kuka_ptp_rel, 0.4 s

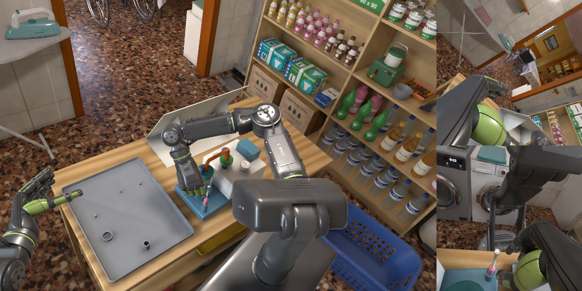R joints 102 38 -115 90 133 -99 -95, 364 -222 166, -20 -32 -93, -85 53 1, 16, tips 15 25 125, 15 69 126, 6 44 70, -10 41 62, -21 39 58. L joints 43 58 -16 117 93 -47 92, 483 163 432, 7 -100 0, -97 -7 25, 96, tips 15 12 123, 21 -106 124, 4 -106 125, -13 -107 122, -28 -104 102. Torso joints 475. Base. Camera -7 330 1060, 38 -60 -71, -75 -65 15

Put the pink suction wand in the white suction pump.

R: PTP_REL {A1 0.79, A2 0.84, A3 0.09, A4 1.31, A5 -0.27, A6 1.07, A7 -0.06}
R: GRIP(29.3)
R: SET_thumb({thumb_x -0.2, thumb_y -14.0, thumb_z 0.0})
R: SET_index({index_x 0.1, index_y 14.4, index_z -0.2})
R: SET_middle({middle_x 0.1, middle_y -0.5, middle_z 1.5})
R: SET_ring({ring_x 0.1, ring_y -0.1, ring_z 3.1})
L: PTP_REL {A1 -0.69, A2 0.09, A3 0.16, A4 0.18, A5 0.00, A6 0.37, A7 -0.31}
SET_torso({t1 3.1})
